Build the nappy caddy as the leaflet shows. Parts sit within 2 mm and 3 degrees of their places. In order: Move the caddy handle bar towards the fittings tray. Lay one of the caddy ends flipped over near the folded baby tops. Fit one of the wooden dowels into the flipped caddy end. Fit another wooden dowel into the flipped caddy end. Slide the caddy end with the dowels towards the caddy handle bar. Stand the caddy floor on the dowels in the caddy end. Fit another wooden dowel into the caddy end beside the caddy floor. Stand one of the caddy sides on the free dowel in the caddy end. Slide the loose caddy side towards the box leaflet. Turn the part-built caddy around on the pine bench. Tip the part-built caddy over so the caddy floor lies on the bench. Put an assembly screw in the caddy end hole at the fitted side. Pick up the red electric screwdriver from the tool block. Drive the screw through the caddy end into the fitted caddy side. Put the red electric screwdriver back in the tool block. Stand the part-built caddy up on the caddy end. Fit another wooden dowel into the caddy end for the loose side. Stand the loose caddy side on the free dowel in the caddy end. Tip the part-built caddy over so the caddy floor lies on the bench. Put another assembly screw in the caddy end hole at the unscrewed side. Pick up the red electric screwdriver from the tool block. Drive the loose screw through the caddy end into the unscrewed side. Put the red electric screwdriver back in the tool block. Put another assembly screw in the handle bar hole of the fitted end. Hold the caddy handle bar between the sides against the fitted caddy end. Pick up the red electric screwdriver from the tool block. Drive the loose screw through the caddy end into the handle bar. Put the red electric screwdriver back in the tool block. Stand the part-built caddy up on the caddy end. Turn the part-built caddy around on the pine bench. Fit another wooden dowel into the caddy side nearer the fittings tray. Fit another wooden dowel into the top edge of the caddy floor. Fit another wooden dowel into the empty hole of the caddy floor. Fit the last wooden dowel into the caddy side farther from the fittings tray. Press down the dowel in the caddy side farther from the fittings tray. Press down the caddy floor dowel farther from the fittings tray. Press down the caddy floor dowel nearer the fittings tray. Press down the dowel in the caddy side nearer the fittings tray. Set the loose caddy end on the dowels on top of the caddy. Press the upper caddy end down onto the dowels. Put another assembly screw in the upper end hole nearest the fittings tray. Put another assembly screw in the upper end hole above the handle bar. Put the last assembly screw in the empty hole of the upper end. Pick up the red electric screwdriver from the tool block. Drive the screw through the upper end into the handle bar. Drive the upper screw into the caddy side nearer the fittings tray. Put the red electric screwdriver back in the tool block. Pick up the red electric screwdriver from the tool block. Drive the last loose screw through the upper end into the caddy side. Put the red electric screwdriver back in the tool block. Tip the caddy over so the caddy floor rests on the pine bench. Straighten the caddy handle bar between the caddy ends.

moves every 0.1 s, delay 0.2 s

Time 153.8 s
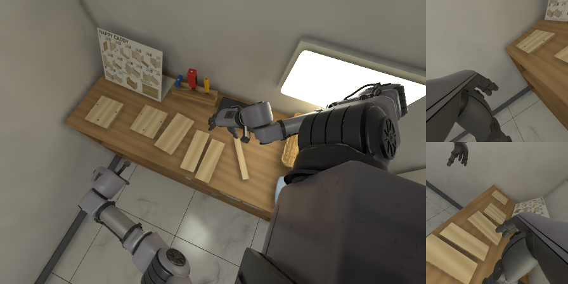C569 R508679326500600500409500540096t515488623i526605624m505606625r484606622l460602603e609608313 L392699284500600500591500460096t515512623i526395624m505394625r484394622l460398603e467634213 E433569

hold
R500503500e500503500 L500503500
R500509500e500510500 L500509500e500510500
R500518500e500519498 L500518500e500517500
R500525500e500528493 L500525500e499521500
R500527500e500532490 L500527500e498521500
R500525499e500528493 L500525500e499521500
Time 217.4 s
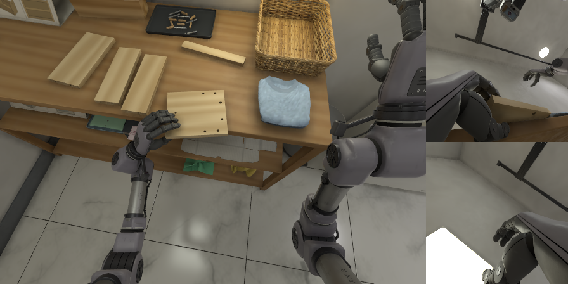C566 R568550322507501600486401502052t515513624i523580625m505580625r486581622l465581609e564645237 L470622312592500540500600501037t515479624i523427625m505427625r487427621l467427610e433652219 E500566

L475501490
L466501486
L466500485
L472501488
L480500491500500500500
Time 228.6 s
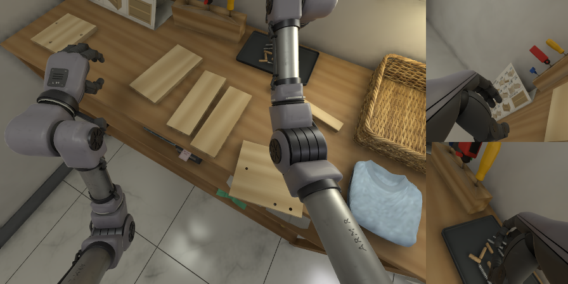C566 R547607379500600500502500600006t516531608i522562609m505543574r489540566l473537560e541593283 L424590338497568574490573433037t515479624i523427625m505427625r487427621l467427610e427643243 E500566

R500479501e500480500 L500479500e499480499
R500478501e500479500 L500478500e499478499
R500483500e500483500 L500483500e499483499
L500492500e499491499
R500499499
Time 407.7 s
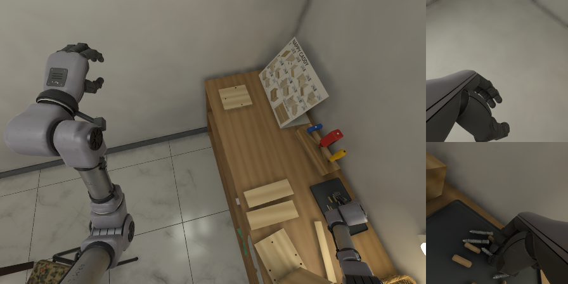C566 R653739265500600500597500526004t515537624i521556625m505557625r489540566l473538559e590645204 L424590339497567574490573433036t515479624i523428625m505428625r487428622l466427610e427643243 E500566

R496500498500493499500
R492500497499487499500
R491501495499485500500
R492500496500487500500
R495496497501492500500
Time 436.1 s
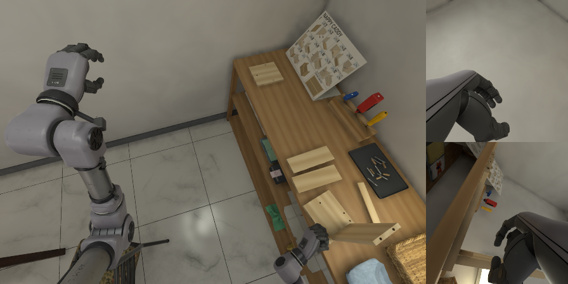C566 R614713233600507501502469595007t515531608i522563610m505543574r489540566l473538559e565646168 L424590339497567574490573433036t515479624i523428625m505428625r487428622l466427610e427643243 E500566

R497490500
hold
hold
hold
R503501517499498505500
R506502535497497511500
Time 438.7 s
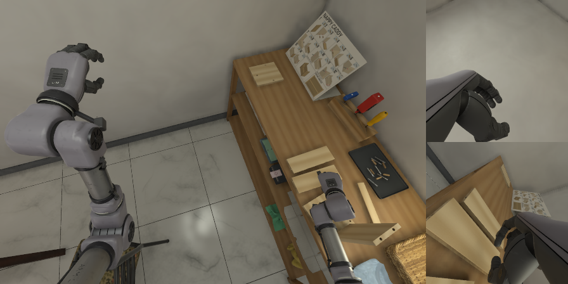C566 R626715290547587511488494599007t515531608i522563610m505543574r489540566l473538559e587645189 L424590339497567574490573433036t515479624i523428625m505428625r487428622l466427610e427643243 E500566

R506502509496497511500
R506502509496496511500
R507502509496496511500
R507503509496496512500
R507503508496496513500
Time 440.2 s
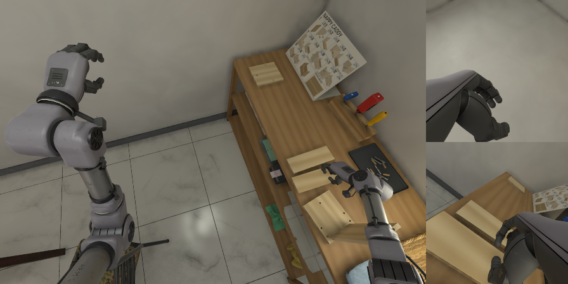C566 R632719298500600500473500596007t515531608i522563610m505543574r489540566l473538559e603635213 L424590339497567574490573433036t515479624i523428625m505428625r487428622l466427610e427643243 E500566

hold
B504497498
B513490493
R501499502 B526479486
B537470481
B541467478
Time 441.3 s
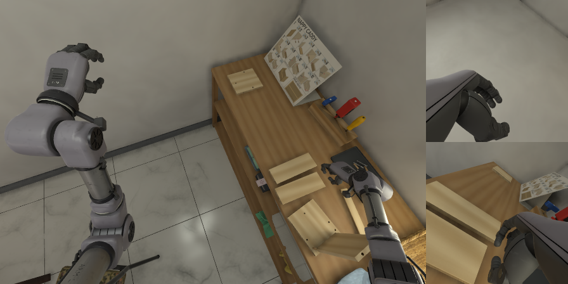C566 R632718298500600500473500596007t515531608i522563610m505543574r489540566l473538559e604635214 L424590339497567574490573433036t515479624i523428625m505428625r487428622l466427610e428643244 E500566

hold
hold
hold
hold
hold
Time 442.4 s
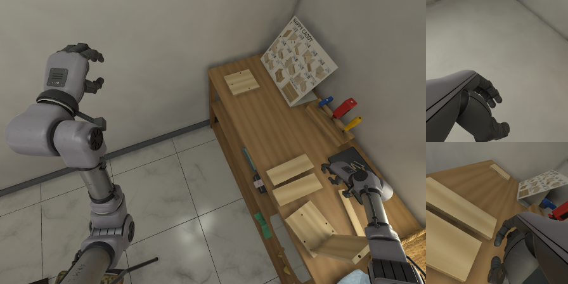C566 R632719298500600500473500596012t515528612i523567615m505543579r489539568l473537560e603635213 L424590339497567574490573433036t515479624i523428625m505428625r487428622l466427610e427643243 E500566

Rt500468504i503528501m500555534r496560545l490554544
Rm500545513r495555523l488561525
Rm500522501r497536504l491543503
Rm500509499r498517498l496520494
Rl498510496
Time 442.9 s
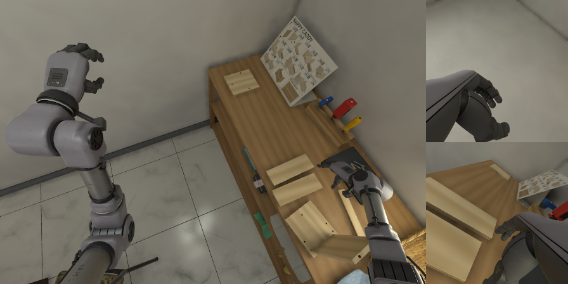C566 R632719298500600500473500596096t515489623i526602625m505603626r485598623l462592607e603635213 L424590339497567574490573433036t515479624i523428625m505428625r487428622l466427610e427643243 E500566

hold
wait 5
Rt500508501i500498500m500496500r500496500l501497502
Rt500512501i500495500m500493500r501493500l501494503
Rt500514501i499492500m500490500r501490500l502492504
Rt500512500i500495498m500489500r501490500l502491504
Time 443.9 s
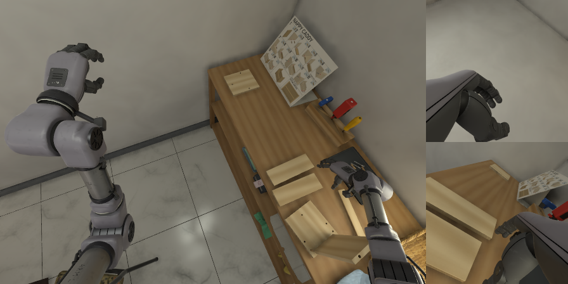C566 R632719298500600500473500596095t515492624i525599626m505604625r484604622l461599605e603635213 L424590339497567574490573433036t515479624i523428625m505428625r487428622l466427610e427643243 E500566

Rt500511500i500497498m500489500r501489500l502491503
Rt500511500i500497499m500489500r501489500l502490502
Ri499494500m500489500r501489500l502490500
Rt500506500i499490500m500489500r501489500l501493499
Rt500504500i499489500m500495500r500495500
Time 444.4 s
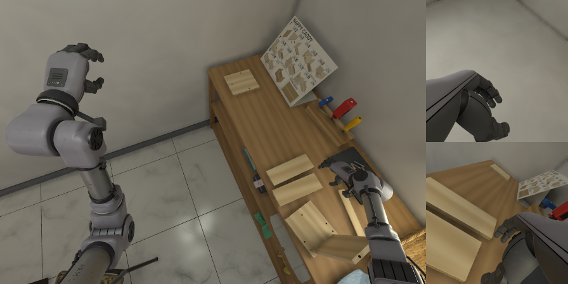C566 R632719298500600500473500596064t515511624i525591626m505588625r486588622l465582611e603635213 L424590339497567574490573433036t515479624i523428625m505428625r487428622l466427610e427643243 E500566

Rt500503500i499491500m500495500r500495500l499502499
Rt500503500i500496500m500497500r500497500l500501500
Rt500503500m500498500
Rt501515498i499493499m500496499l500499500
Rt500501500i500498500m500499500l500499500
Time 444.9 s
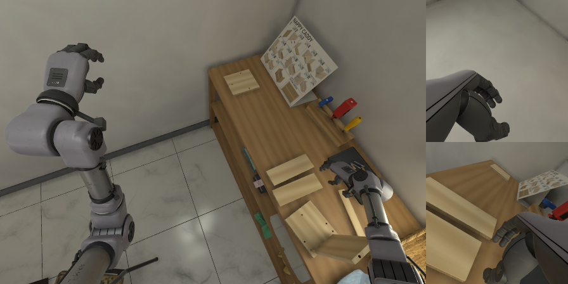C566 R632719298500600500473500596047t515516624i523578626m505578625r486578622l465579610e603635213 L424590339497567574490573433036t515479624i523428625m505428625r487428622l466427610e427643243 E500566

Rt500497500
hold
hold
hold
hold
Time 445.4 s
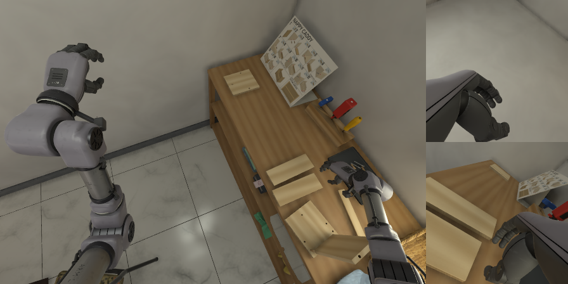C566 R632719298500600500473500596044t515517624i523576626m505577625r486578622l466578610e603635213 L424590339497567574490573433036t515479624i523428625m505428625r487428622l466427610e427643243 E500566

hold
R500500499
hold
R499500499
hold
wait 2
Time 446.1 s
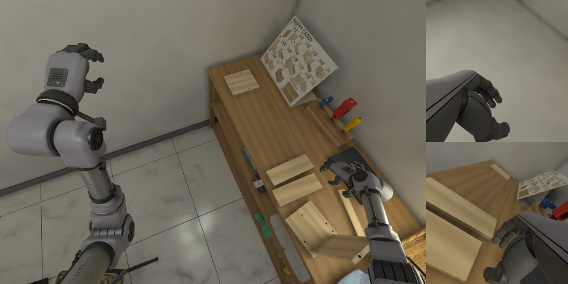C566 R632719298500600500473500596044t515517624i523576626m505577625r486578622l466578610e603635213 L424590339497567574490573433036t515479624i523428625m505428625r487428622l466427610e427643243 E500566

R501512500
R501524499
R495528497
R488525495
R478516490
R470506487
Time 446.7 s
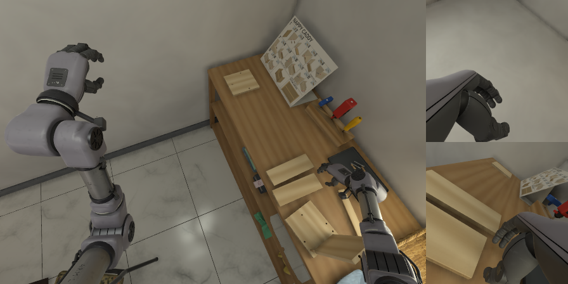C566 R631728297500600500473500596045t515517624i523576626m505577625r486578622l466578610e599637219 L424590339497567574490573433036t515479624i523428625m505428625r487428622l466427610e427643243 E500566

R464501484i500501500
R466498487
R479488493
R493478498
R503475501
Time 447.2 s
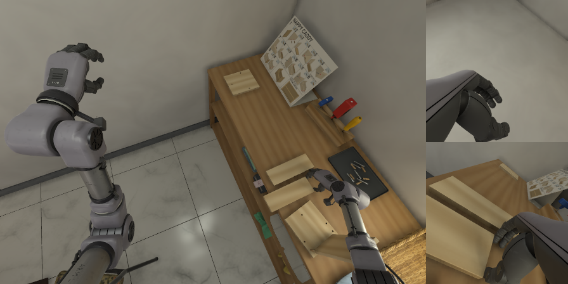C566 R616729291500600500473500596045t515517624i523577626m505577625r486578622l466578610e595642203 L424590339497567574490573433036t515479624i523428625m505428625r487428622l466427610e427643243 E500566

R505480502
R502489501
hold
hold
R500500500
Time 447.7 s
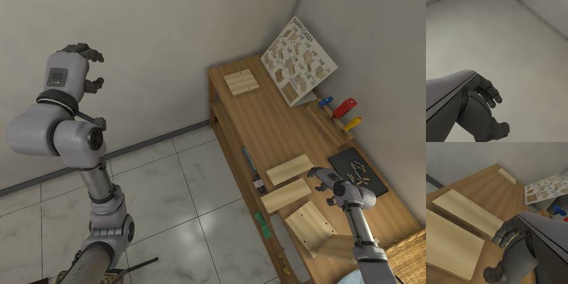C566 R616720291500600500473500596045t515517624i523577626m505577625r486578622l466578610e599639199 L424590339497567574490573433036t515479624i523428625m505428625r487428622l466427610e427643243 E500566

R500497501
R496486504502500500500
R491473508505501500500
R486459513508502500500
R483449516510502501500
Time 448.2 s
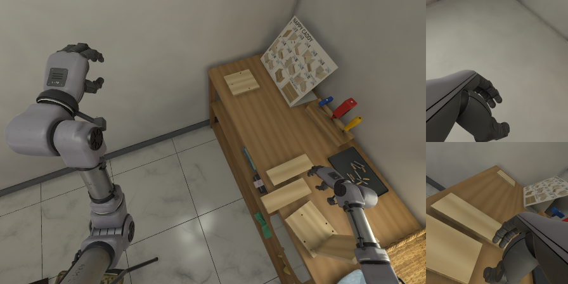C566 R614715293500600503474497596045t515517624i523577626m505577625r486578622l466578610e600638196 L424590339497567574490573433036t515479624i523428625m505428625r487428622l466427610e427643243 E500566

R480443518511502501500
R479440519511503501500
R478442519511503501500
R478441519511503501500
R479442518511502501500
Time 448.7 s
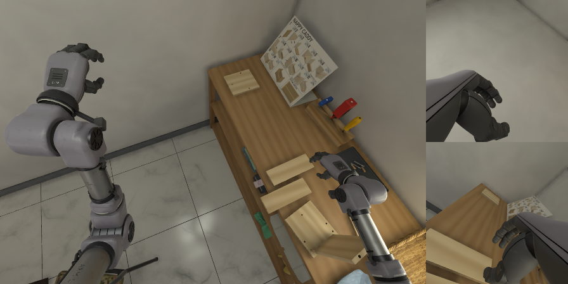C566 R605686303500598521478479595045t515517624i523577626m505577625r486578622l466578610e605633189 L424590339497567574490573433036t515479624i523428625m505428625r487428622l466427610e427643243 E500566

R479442518511502501500
R479441519511503501500
R479442519511503501500
R479442519511503501500
R479443518511502501500
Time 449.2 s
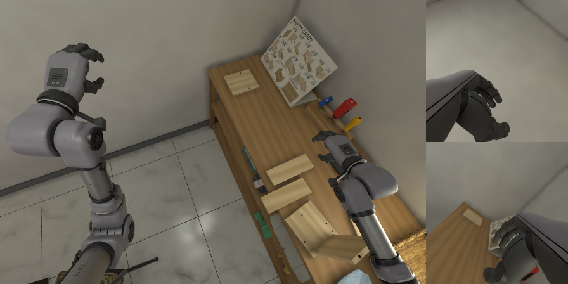C566 R594656313501592540483461591045t515517624i523577626m505577625r486578622l466578610e607633192 L424590339497567574490573433036t515479624i523428625m505428625r487428622l466427610e427643243 E500566

R478442519511502500500
R479443519511503500500
R478442519511503501500
R479443518511503501500
R479443518511502500500
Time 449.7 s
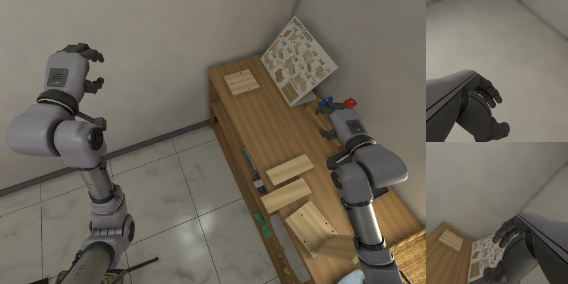C566 R583626324502582557488444582045t515517624i523577626m505577625r486578622l466578610e595641207 L424590339497567574490573433036t515479624i523428625m505428625r487428622l466427610e427643243 E500566

R479443519511502500500
R480446518510502501500
R483454515509503501500
R486462512507502500500
R489474509505501500500
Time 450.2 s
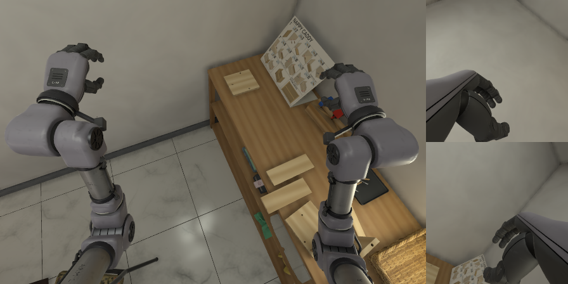C566 R573598333504571570491430571045t515517624i523577626m505577625r486578622l466578610e572645233 L424590339497567574490573433036t515479624i523428625m505428625r487428622l466427610e427643243 E500566

R495486505
hold
R500500500
hold
R500500500501500500500
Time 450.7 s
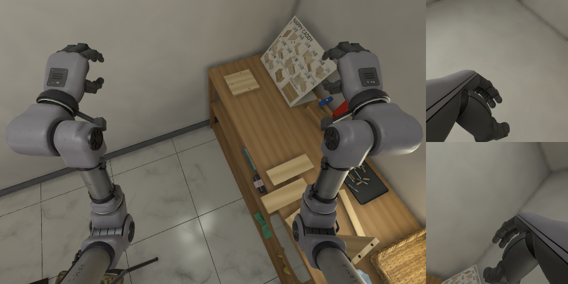C566 R571590336505568573492427568045t515517624i523577626m505577625r486578622l466578610e564643241 L424590339497567574490573433036t515479624i523428625m505428625r487428622l466427610e427643243 E500566

B499495493
B496486480
B494476465
B491466452
B489458441
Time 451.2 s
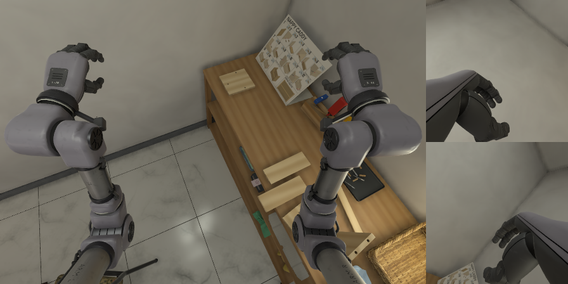C566 R571590336505567574492426567045t515517624i523577626m505577625r486578622l466578610e565643240 L424590339497567574490573433036t515479624i523428625m505428625r487428622l466427610e427643243 E500566

B486451431
B485448426
B484445422
B484445422
B485447423
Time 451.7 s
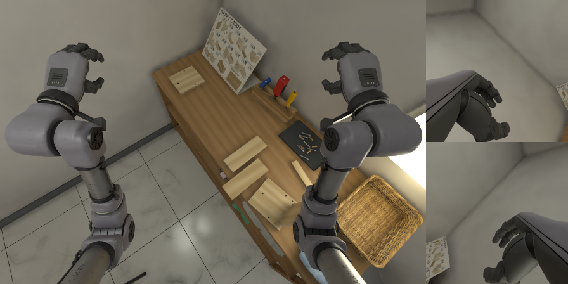C566 R571590336505567574492426567045t515517624i523577626m505577625r486578622l466578610e565643240 L424590339497568574490573433036t515479624i523428625m505428625r487428622l466427610e427643243 E500566

B486450427
B488456437
B489462446
B492472460
B495481473
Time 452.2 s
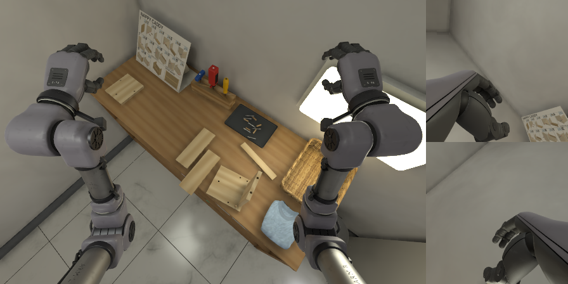C566 R571590336505567574492426567045t515517624i523577626m505577625r486578622l466578610e565643240 L424591339497568574490573433036t515479624i523428625m505428625r487428622l466427610e427643243 E500566

B498491487
hold
hold
hold
hold
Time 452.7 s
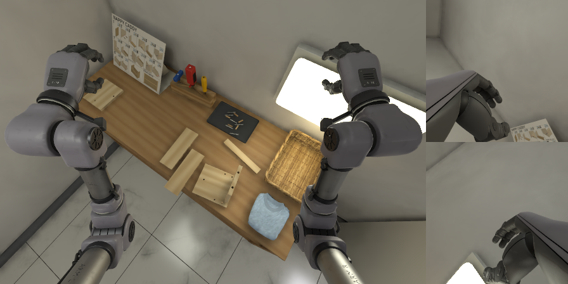C566 R571590336505567574492426567045t515517624i523577626m505577625r486578622l466578610e565643240 L424590339497567574490573433036t515479624i523428625m505428625r487428622l466427610e427643243 E500566

hold
hold
R500501500 L500501500
R500505500e500505500 L500505500e500505500
R500511500e500511500 L500510500e500511500
R500517500e500517501 L500517500e500517501
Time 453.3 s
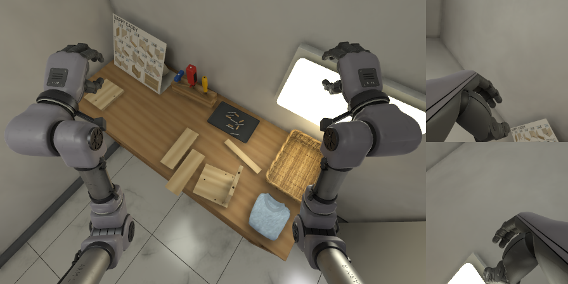C566 R571590336505567574492426567045t515517624i523577626m505577625r486578622l466578610e565644240 L424591339497567574490573433036t515479624i523428625m505428625r487428622l466427610e427644243 E500566

R500521500e500521500 L500521500e500521500
R500526500e500524497 L500527500e500525497
R500527500e500525496 L500527500e500525496
R500526500e500524497 L500525500e500524498
R500522500e500522500 L500522500e500522500
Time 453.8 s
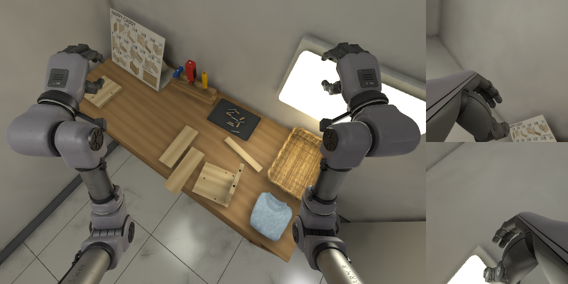C566 R571591336505567574492426567045t515517624i523577626m505577625r486578622l466578610e564645239 L424592339497567574490573433036t515479624i523428625m505428625r487428622l466427610e427645242 E500566

R500521500e500522500 L500522500e500522500
R500522500e500522500 L500523500e500522500
R500523500e500522499 L500522500e500522500
R500522500e500522500 L500521500e500522501
R500521500e500522501 L500521500e500522501
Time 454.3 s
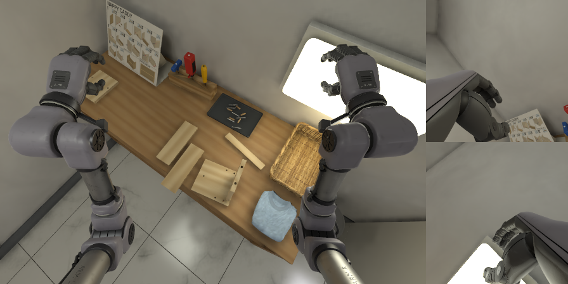C566 R571592336505567574492426567045t515517624i523577626m505577625r486578622l466578610e564645239 L424592339497567574490573433036t515479624i523428625m505428625r487428622l466427610e427645242 E500566

R500521500e500522501 L500521500e500522501
R500522500e500522500 L500523500e500522499
R500522500e500522500 L500523500e500522500
R500521500e500521500 L500521500e500521500
R500521500e500521500 L500520500e500521501
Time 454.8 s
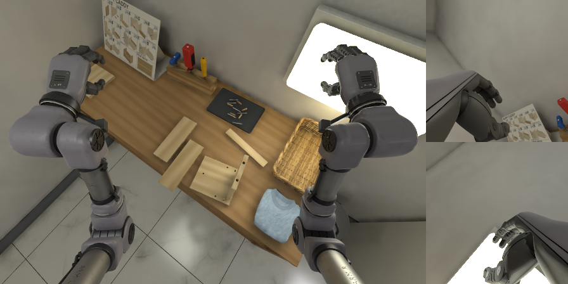C566 R571592336505567574492427567045t515517624i523577626m505577625r486578622l466578610e564645239 L424592339497567574490573433036t515479624i523428625m505428625r487428622l466427610e427645242 E500566

R500522500e500522500 L500521500e500521500
R500520500e500521501 L500520500e500521501
R500517500e500519504 L500517500e500520503
R500512500e500516505 L500513500e500516505
R500505500e500508504 Le500508504
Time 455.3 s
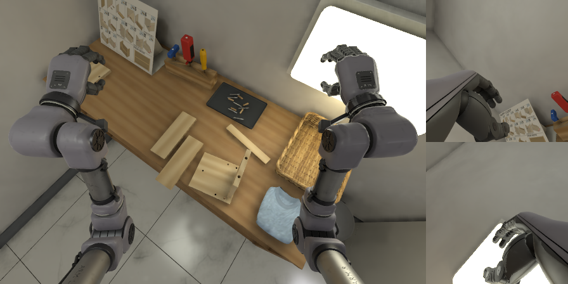C566 R571592336505567574492426567045t515517624i523577626m505577625r486578622l466578610e564645239 L424592339497567574490573433036t515479624i523428625m505428625r487428622l466427610e427645242 E500566

hold
R500500500
hold
hold
L501509490502501499500t500501500i500499500m500499500r500499500l500499500
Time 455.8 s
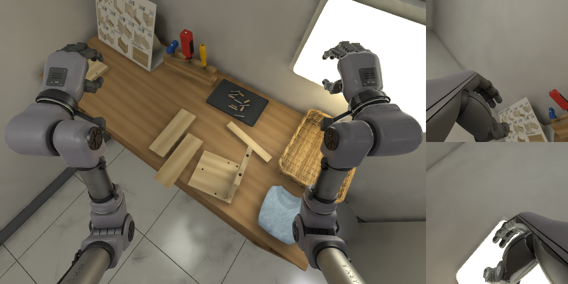C566 R571590336505567574492427567045t515517624i523577626m505577625r486578622l466578610e565643240 L424590339497567574490573433036t515479624i523428625m505428625r487428622l466427610e427643243 E500566

L502517479503503499500t500502500i500498500m500498500r500498500l500498500
L503525469505504498500m500498500
L503528466506504498500
L504530467506505497500
L505529469505505497500
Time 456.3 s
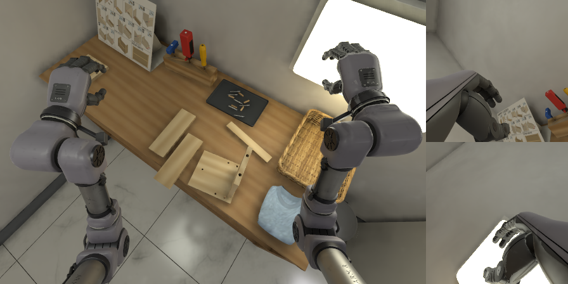C566 R571590336505567574492427567045t515517624i523577626m505577625r486578622l466578610e565643240 L425597330501563577489577437039t515480624i523426625m505426625r487426622l466425610e420649224 E500566

L505528472505505497500
L504525475505504498500
L503523479505504498500
L503520482504503498500
L503519484504503498500
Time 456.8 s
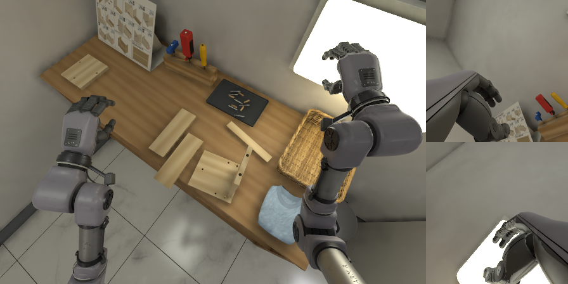C566 R571590336505567574492427567045t515517624i523577626m505577625r486578622l466578610e565643240 L427611315510556582488583445040t515481624i523426625m505426625r487426622l466425610e411649194 E500566

L503516486503503498500
L503515488502503499500
L502513489502503499500
L502512491503502499500
L502512491503502499500
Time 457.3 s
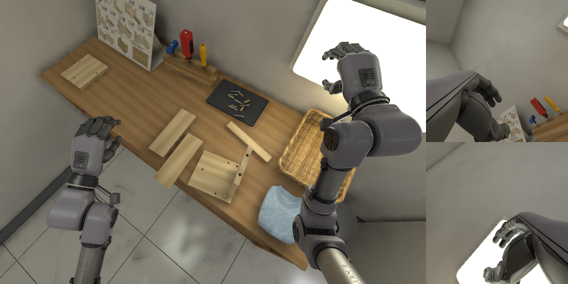C566 R571590336505567574492427567045t515517624i523577626m505577625r486578622l466578610e565643240 L429619307516550585488586451040t515481624i523426625m505426625r487426622l466425610e410646180 E500566

L501512491
L500512491502501499500
L500511491502501499500
L500511491503501498500
L500510492503501498500
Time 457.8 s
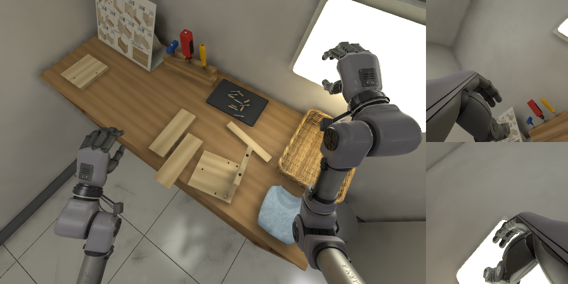C566 R571590336505567574492427567045t515517624i523577626m505577625r486578622l466578610e565643240 L429625303519546587488589455040t515481624i523426625m505426625r487426622l466425610e411643172 E500566

L502511492502502499500
L503511492502503499500
L503512492502503499500
L503513491502503499500
L503515491502503499500
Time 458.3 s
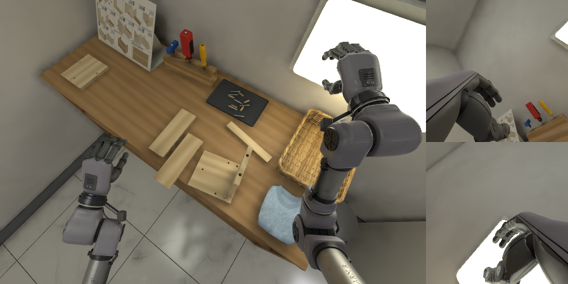C566 R571590336505567574492427567045t515517624i523577626m505577625r486578622l466578610e565643240 L430630298523542588489591459040t515481624i523426625m505426625r487426622l466425610e412642167 E500566

L503518488503503498500
L503523486505503498500
L504531482507505497500
L505537480507506497500
L506541480508507496500
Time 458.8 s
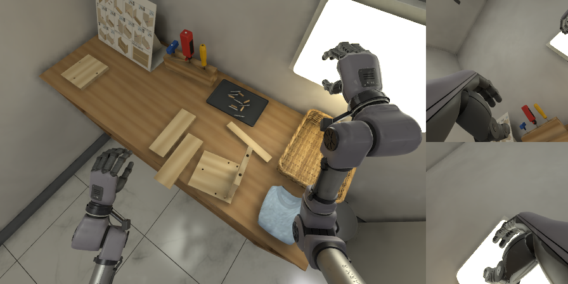C566 R571590336505567574492427567045t515517624i523577626m505577625r486578622l466578610e565643240 L432639292529536589490593466040t515481624i523426625m505426625r487426622l466425610e416640162 E500566

L506541481508507496500
L506540484508507496500
L506539486507507497500
L506537489507506497500
L505535491507506497500
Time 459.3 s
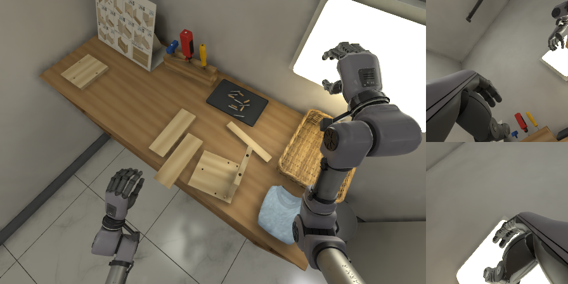C566 R571590336505567574492427567045t515517624i523577626m505577625r486578622l466578610e564643240 L435659282541521589493598481040t515481624i523426625m505426625r487426622l466425610e423644165 E500566

L505532494506506497500
L504530495506505498500
L504528497505505498500
L504527498505505498500
L504522500504504498500
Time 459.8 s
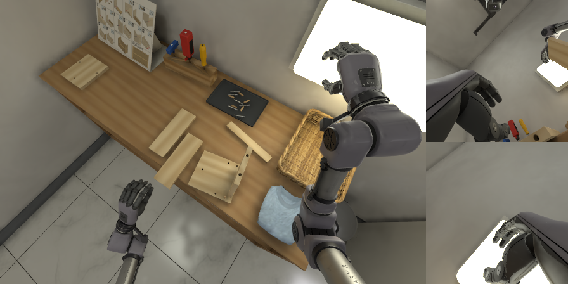C566 R571590336505567574492427567045t515517624i523577626m505577625r486578622l466578610e564643240 L438676278550508587497600493040t515481624i523426625m505426625r487426622l466425610e427650178 E500566

L503518501503503498500
L502514501502503499500
L501509501502502500500
L500504501501501500500
hold
